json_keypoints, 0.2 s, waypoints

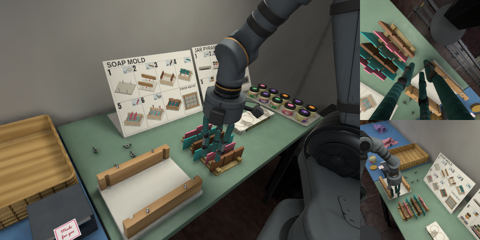R 366 -162 121, 0 1 -100, -98 21 0, 31. Base. Camera 163 255 539, 52 -64 -57, -74 -67 8
{"arm": {"points": [366.6, -162.7, 241.4, 391.3, -166.9, 121.3, 341.3, -156.3, 121.5]}, "base": [0.0, 0.0, 0.000]}

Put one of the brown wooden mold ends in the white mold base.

{"arm": {"points": [362.4, -211.8, 241.5, 387.1, -217.5, 121.5, 337.3, -206.0, 121.6]}}
